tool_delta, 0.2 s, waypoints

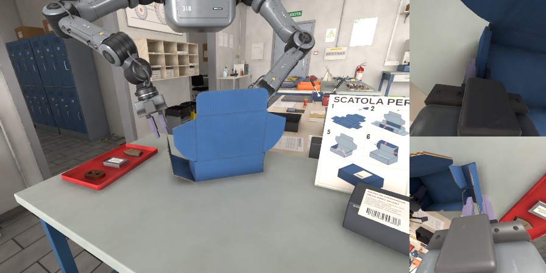R -156 215 633, 26 96 -6, -95 24 -18, 22. L 183 354 680, 8 90 -42, -98 -1 -20, 13. Base. Camera 377, -1 35 94, 100 4 0

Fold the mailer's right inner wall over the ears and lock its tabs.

R500536504515507501500 L495498507500501500491 B500500500
